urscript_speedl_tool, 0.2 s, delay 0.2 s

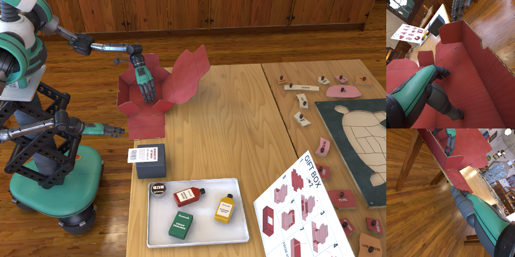R -403 1093 1134, 16 99 -3, 83 -12 54, 29, tips 55 104 74, 27 141 100, 4 153 102, -18 144 98, -39 122 87. L -245 1077 1474, 15 99 2, -28 2 96, 96, tips 15 12 122, 21 -105 124, 4 -107 125, -13 -107 122, -28 -105 102. Base. Camera 1892, 0 66 75, 100 1 0

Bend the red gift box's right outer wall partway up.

speedl(in_tool([0.021, -0.004, 0.056, -0.15, 0.04, 0.13]), a=5) # right
rq_move(178) # right
set_thumb([0.000, 0.000, 0.000]) # right
set_index([0.000, 0.000, 0.000]) # right
set_middle([0.000, 0.000, 0.000]) # right
set_ring([0.000, 0.000, 0.000]) # right
set_little([0.000, 0.000, 0.000]) # right
speedl(in_tool([0.000, 0.000, 0.000, 0.00, 0.00, 0.00]), a=5) # left
rq_move(23) # left
set_thumb([0.000, 0.000, 0.000]) # left
set_index([0.000, 0.000, 0.000]) # left
set_middle([0.000, 0.000, 0.000]) # left
set_ring([0.000, 0.000, 0.000]) # left
set_little([0.000, 0.000, 0.000]) # left
set_base([0.000, 0.000, 0.00])
